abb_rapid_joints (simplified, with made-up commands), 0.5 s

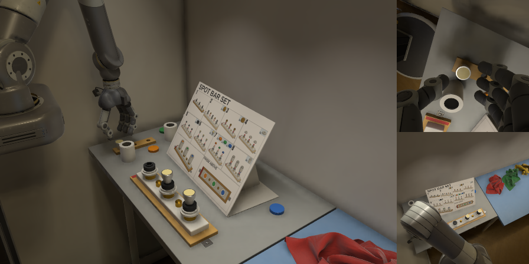R joints -37 38 2 127 -9 18 14, 378 255 89, 0 0 -100, 91 41 0, 49, tips 0 -37 176, 30 34 178, 0 35 178, -30 34 178. Torso joints 868. Camera 76 -922 664, 43 78 -45, 87 -49 -2
MoveAbsJ [-37.1,37.7,1.7,127.3,-8.6,17.7,13.7], v10, fine, tool0;
g_MoveTo 48.6;
Set_thumb [0.0,-36.8,175.8];
Set_index [30.3,34.5,178.3];
Set_middle [0.0,35.1,177.8];
Set_ring [-30.3,34.2,178.1];
Set_torso [867.7];

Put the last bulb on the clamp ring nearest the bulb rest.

MoveAbsJ [-37.2,39.4,1.7,126.7,-8.4,16.3,14.0], v30, fine, tool0;
g_MoveTo 48.5;
Set_thumb [0.0,-37.0,175.5];
Set_index [30.3,34.6,178.2];
Set_middle [0.0,34.7,177.8];
Set_ring [-30.3,33.5,178.1];
